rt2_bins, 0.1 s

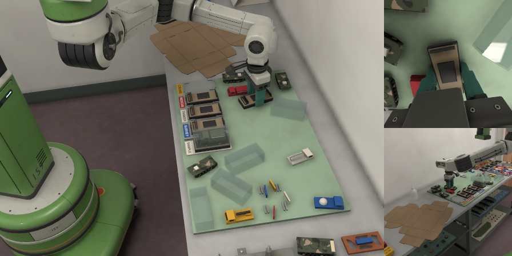R 701 309 25, 0 0 -100, 55 -83 0, 48. Base. Camera 802 -723 935, -22 67 -71, 97 23 -8

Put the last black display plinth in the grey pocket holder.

0 128 128 128 128 128 128 151 128 128 128
